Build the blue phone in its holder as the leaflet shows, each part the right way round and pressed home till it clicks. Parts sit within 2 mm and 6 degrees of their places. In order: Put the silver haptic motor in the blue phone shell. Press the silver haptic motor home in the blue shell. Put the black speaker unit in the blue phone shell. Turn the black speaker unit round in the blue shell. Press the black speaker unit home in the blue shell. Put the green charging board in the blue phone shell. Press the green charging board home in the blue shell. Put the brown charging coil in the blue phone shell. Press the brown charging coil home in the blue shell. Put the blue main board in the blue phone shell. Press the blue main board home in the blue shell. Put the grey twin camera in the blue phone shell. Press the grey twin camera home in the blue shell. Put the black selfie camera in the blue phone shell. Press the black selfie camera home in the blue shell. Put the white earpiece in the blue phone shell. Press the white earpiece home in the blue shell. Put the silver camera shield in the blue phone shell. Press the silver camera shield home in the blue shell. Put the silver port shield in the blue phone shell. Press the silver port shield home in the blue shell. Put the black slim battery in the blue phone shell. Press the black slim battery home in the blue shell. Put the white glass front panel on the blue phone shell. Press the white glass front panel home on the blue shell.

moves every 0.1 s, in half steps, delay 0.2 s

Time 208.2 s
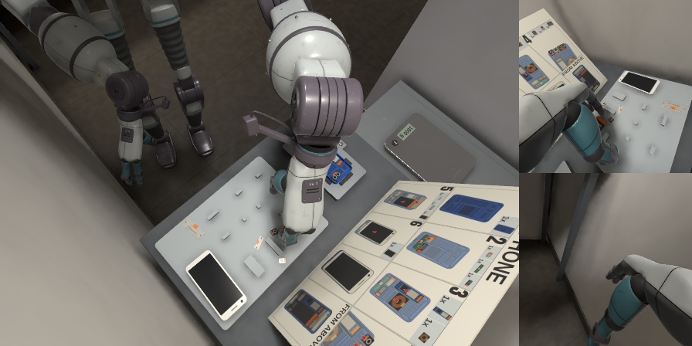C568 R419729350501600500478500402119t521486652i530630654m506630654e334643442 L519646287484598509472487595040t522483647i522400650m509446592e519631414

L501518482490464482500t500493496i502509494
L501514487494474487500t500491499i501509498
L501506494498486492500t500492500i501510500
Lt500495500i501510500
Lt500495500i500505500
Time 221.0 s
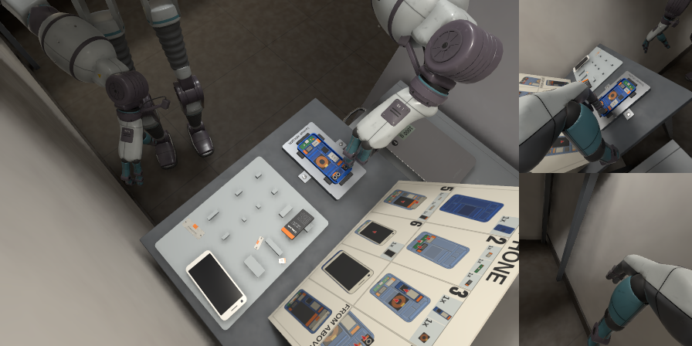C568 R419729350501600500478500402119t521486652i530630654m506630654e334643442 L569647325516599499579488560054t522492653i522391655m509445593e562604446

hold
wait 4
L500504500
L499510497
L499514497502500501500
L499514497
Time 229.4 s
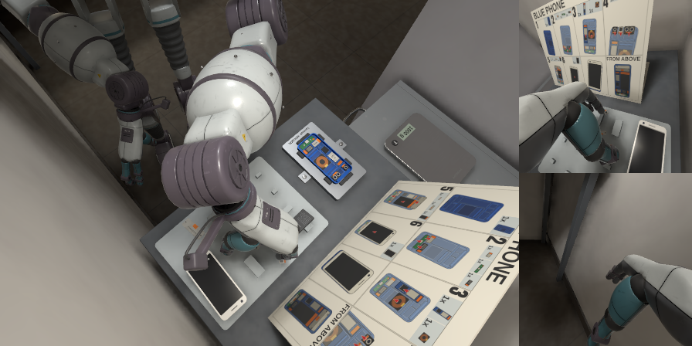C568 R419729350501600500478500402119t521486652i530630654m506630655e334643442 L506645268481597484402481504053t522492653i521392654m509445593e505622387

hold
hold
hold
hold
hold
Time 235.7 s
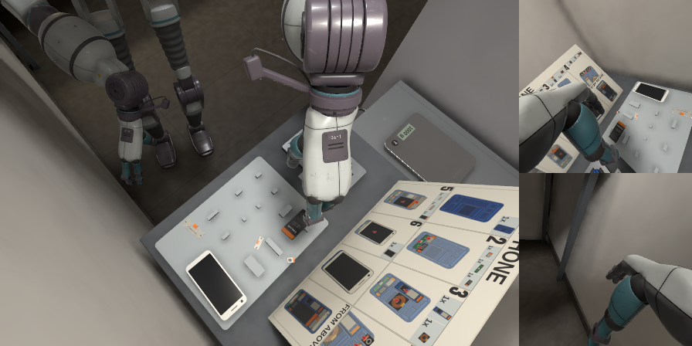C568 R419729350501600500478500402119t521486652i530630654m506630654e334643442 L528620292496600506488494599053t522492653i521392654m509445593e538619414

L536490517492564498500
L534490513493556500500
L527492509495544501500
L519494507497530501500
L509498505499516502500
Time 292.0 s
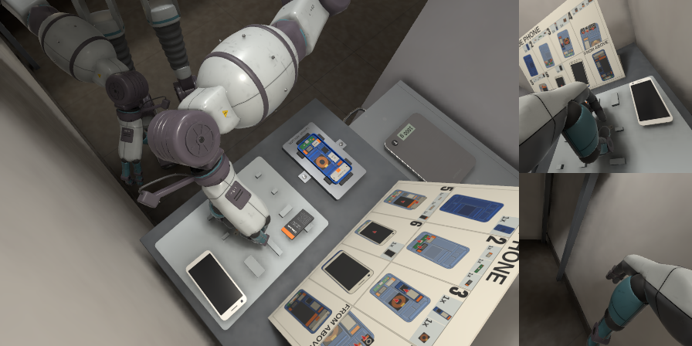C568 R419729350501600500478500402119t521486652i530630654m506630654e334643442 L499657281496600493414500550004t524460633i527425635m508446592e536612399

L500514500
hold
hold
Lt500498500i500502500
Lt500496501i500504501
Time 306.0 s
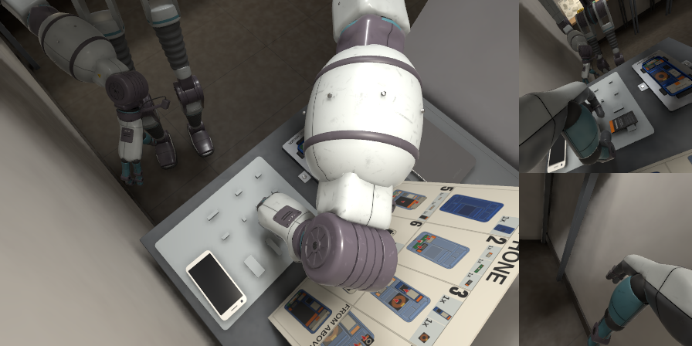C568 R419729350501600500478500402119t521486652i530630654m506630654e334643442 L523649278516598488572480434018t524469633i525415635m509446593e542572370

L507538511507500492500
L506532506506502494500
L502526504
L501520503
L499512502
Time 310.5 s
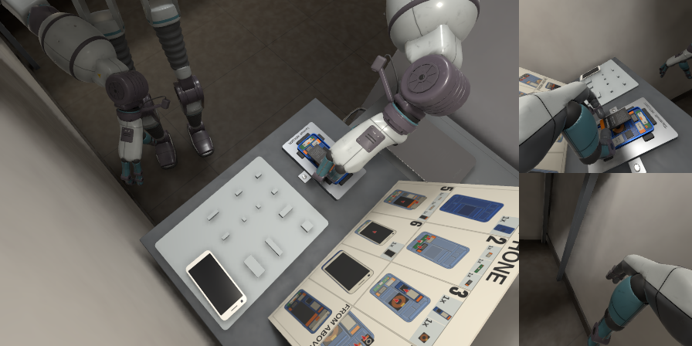C568 R419729350501600500478500402119t521486652i530630654m506630654e334643442 L550653316490600502569505572013t525465633i526418636m509445579e577577440

hold
Lt500490497i502512495m500499499
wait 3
L501506498500502500500
L501510498498506499500
L501514498499506497500
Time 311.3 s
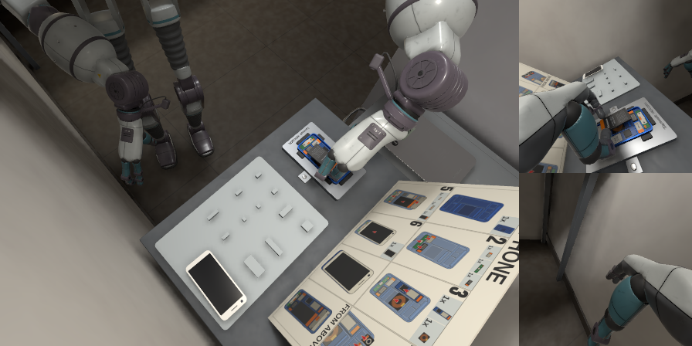C568 R419729350501600500478500402119t521486652i530630654m506630655e334643442 L550653316490599502569506572013t525465633i526419636m509444579e577577440

L501514498499504497500
L501512498
L500508500500502500500
hold
hold
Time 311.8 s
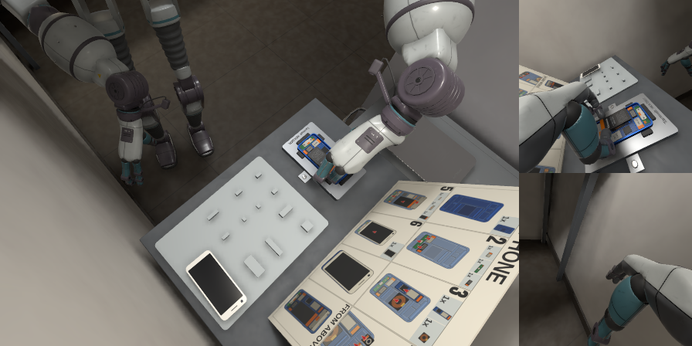C568 R419729350500600500478500402119t521486652i530630654m506630655e334643442 L550656315491600501571505570013t525465633i526419636m509444579e576579439

hold
Lt500495498i501506497
Lt500499500i500501500
Lt500501500i500499500
Lt500501500
Lt500502500i500498500
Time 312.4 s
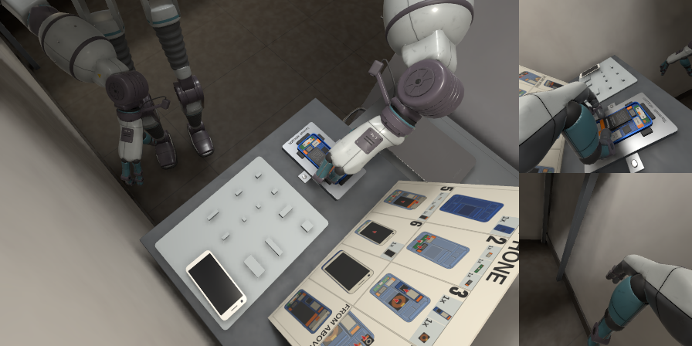C568 R419729350501600500478500402119t521486652i530630654m506630655e334643442 L550656316491600501572505569014t525465634i526418636m509444579e576579439

Lt500502500i500497500m500501503
Lm500501506
Lm500501506
Li500500499m500500507
Lt499500500m500500507
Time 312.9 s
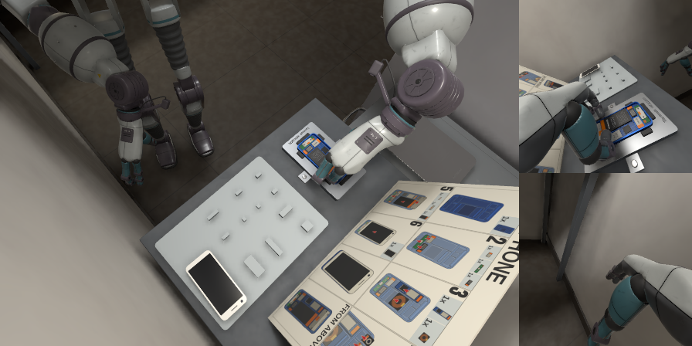C568 R419729350501600500478500402119t521486652i530630654m506630654e334643442 L550656316491600501572505569017t525467633i526415636m509445583e576579439

Lm500500506
hold
Lm500500502
Lt500502500i499498500
Lt500506500i499495500
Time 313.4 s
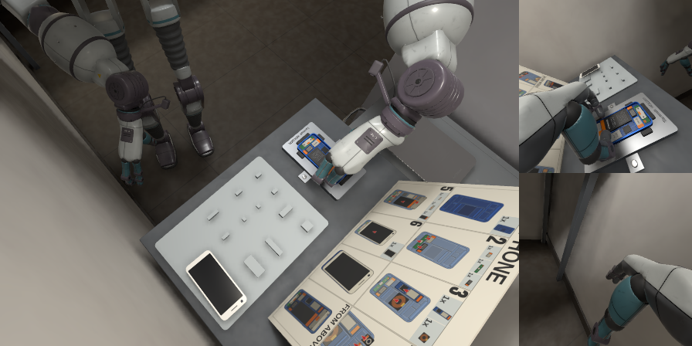C568 R419729350501600500478500402119t521486652i530630654m506630654e334643442 L550656315491600501572505569017t524468633i526415635m509445592e576579439

L500498500t500509501i499492501
L500492500t498510507i498490507
L500484500t500512513i497490512
L502476501t497515516i497490515
L502472504t499515513i499494511
L506470513501498494500t497513508i500495506
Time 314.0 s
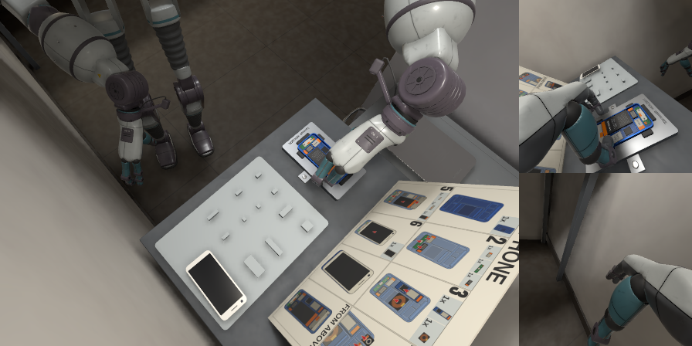C568 R419729350501600500478500402119t521486652i530630654m506630654e334643442 L550653315491600501572505569035t523479643i522401646m509445592e577577439

L512472523504496489500t500511503i500496503
L513474533506496485500i500497501
L512484542509494482500t501500499
L509492543510494483500t499500499e513466529
L511494539508496486500
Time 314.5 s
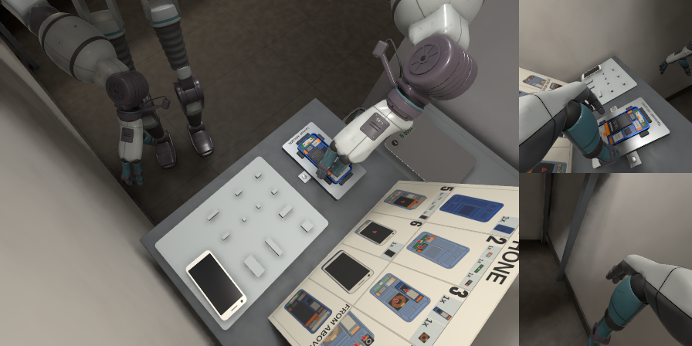C568 R419729350501600500478500402119t521486652i530630654m506630655e334643442 L552647321499600504570497571053t522493654i522392655m509445592e580571445

L511496532505498491500
L510502527
L503500514
hold
L500500500
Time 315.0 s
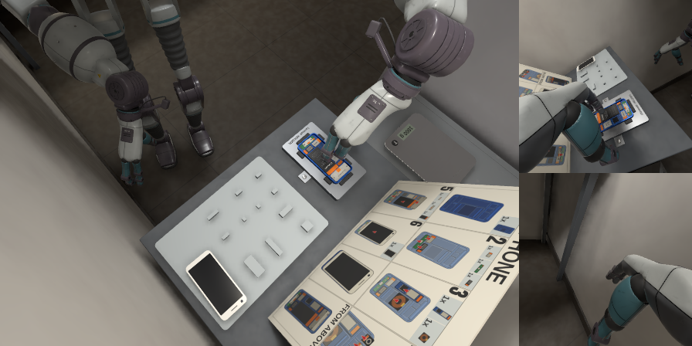C568 R419729350501600500478500402119t521486652i530630654m506630655e334643442 L555646329508599509567488573053t521493653i522392655m509445592e582566450

hold
hold
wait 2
L500508500
L502518501
L502520501
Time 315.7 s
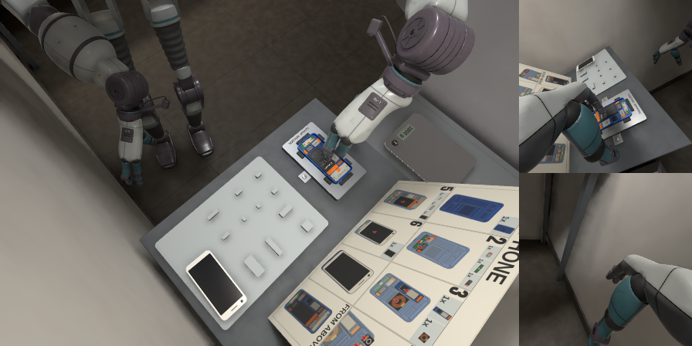C568 R419729350501600500478500402119t521486652i530630654m506630654e334643442 L555646329508599509567488573053t521493653i522392655m509445592e582567450

L502514501
L502510501
L502512501
L502516501i500499500
L502522501
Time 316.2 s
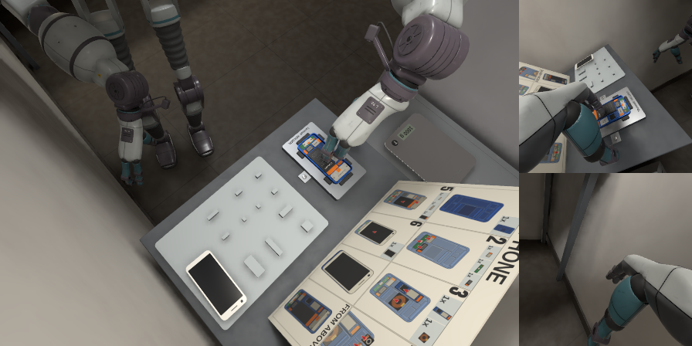C568 R419729350501600500478500402119t521486652i530630654m506630655e334643442 L555649330508599509567488573053t521493653i522392655m509445592e581568450

L502526504
L502528504i499498500
hold
Li499497500
hold
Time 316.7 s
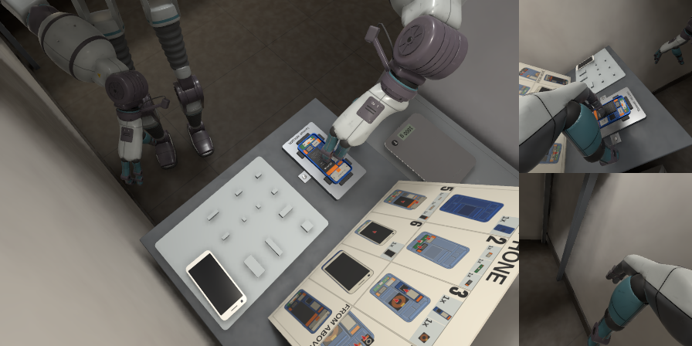C568 R419729350501600500478500402119t521486652i530630654m506630654e334643442 L555650329506600506568491573053t521493653i522394654m509445592e581569451

hold
L502504501t500502500i500494500
L497484493t500505500i500489500
L474472466506502494500t500508500i500485500
L447466436t500510500i500487499e493506433
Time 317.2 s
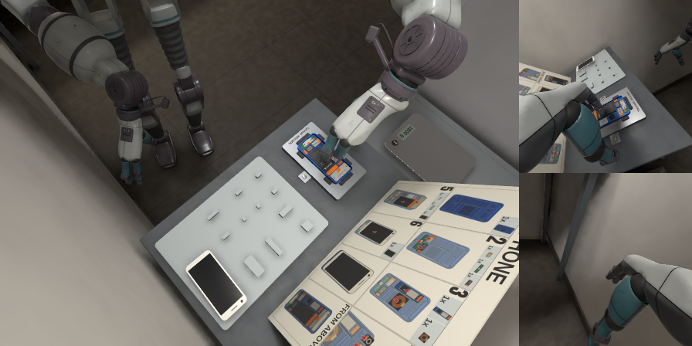C568 R419729350500600500478500402119t521486652i530630654m506630655e334643443 L555650330506600507568491573055t521494653i521391654m509445592e581568451

L424478413502504497500t500511500i500493500e484518409
L416492403501504498500e475528397
L410500397500506500500e467534392
L412502398e462530391
L412500398498504499500i500501500e457526393
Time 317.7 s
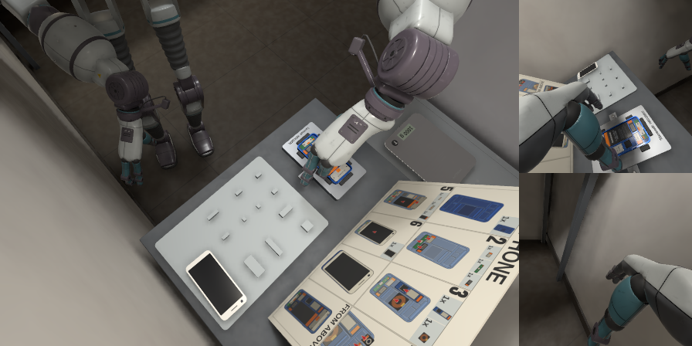C568 R419729350500600500478500402119t521486652i530630654m506630654e334643442 L540645312508599509569488571078t521508653i521375654m509445592e576573429

L412500398497506501500e451522394
L412502398497506501500
L412502398497504501500
L412502398498504499500
L413502399498504499500
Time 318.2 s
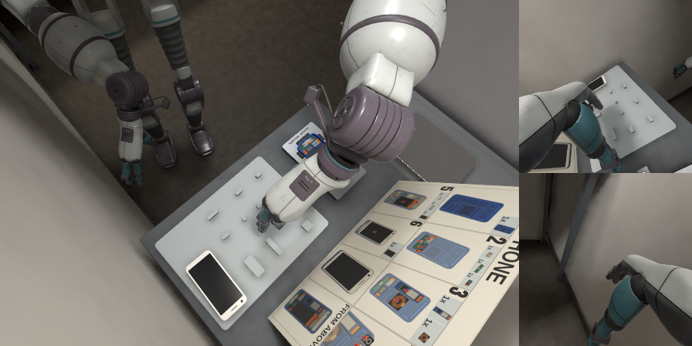C568 R419729350500600500478500402119t521486652i530630654m506630655e334643442 L518645286507599508573489568077t521509653i521376654m509445592e563579402

L418502407497504501500e431502405
L428500417497504501500
L445500437
L461502456498502499500
L483502478
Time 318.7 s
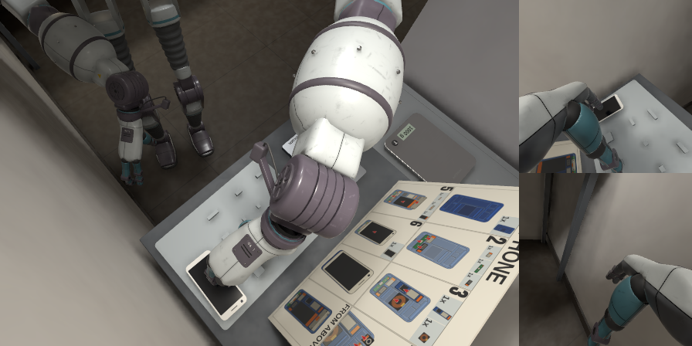C568 R419729350500600500478500402119t521486652i530630654m506630654e334643442 L497645263507599508575490565077t521509653i521376654m509445592e546580379

L495500492
hold
hold
hold
hold
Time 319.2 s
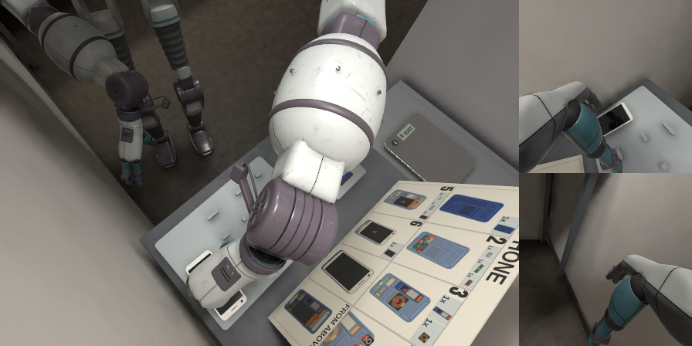C568 R419729350500600500478500402119t521486652i530630654m506630655e334643442 L494645259508599507575490565078t521509653i521376654m509445592e543580376

hold
hold
L497516498
L494530494
L491538495
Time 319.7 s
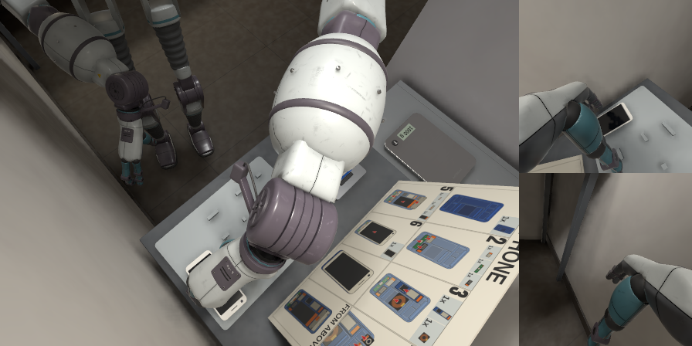C568 R419729350501600500478500402119t521486652i530630654m506630654e334643442 L494645258508599507575490565078t521509653i521376654m509445592e543580376

L492528493
L498520496497500501500
L500516500
L502510504
L502504504
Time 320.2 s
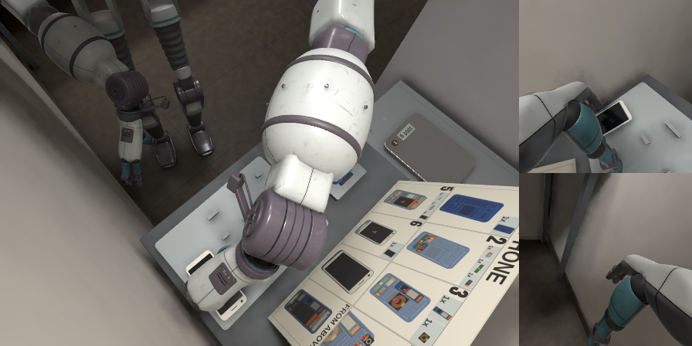C568 R419729350501600500478500402119t521486652i530630654m506630654e334643442 L492653257507600506575491565078t521509653i521376654m509445592e540584376

L507500504
L507500504
L506500506
L504500505
L504500505
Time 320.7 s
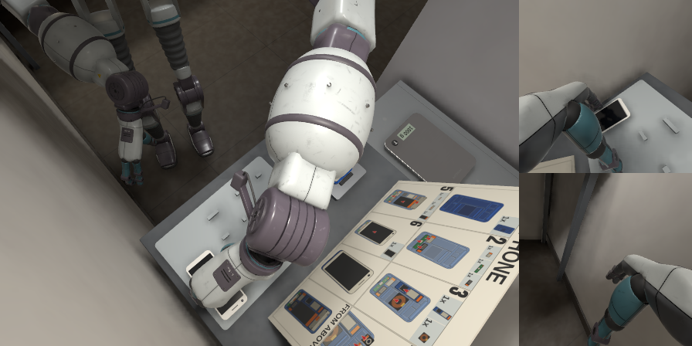C568 R419729350501600500478500402119t521486652i530630654m506630654e334643442 L494653258507600506575491565078t521509653i521376654m509445592e541584377

hold
L500496500
L499488497
L498476499
L502470501e511480497
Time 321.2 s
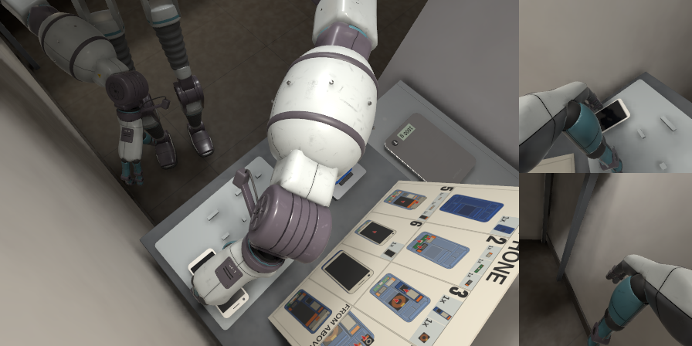C568 R419729350501600500478500402119t521486652i530630654m506630655e334643442 L494652259507600506575491565078t521509653i521376654m509445592e542584377

L502468501e513480498
L502470501
L499482502
hold
hold
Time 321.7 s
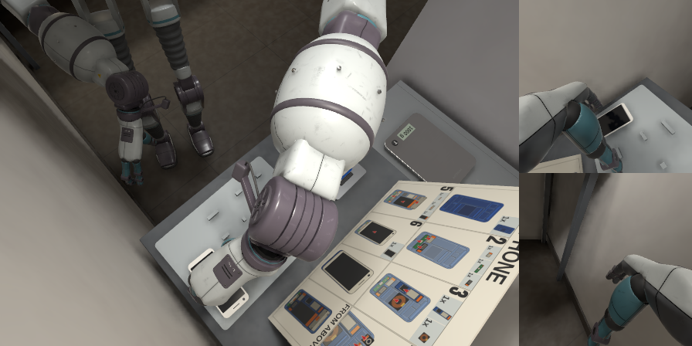C568 R419729350501600500478500402119t521486652i530630654m506630655e334643442 L494645259507600506575491565078t521509653i521376654m509445592e544580377

hold
hold
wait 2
L492506493500496507500t500496500i500505500
L486512489501492514500t500493500i500509500
L480518486500490519500t500491500i500510500
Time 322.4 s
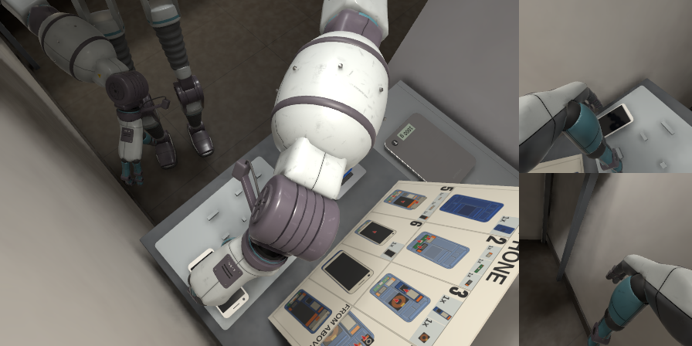C568 R419729350501600500478500402119t521486652i530630654m506630654e334643442 L494645259506600506575492566075t521507653i521378654m509445592e544581377

L482516487499490518500t500490500i500510500
L489510491t500490500i500510500
L495506497500498504500t500490500i500511496
Lt500490495i501510490
Lt501490489i501506492
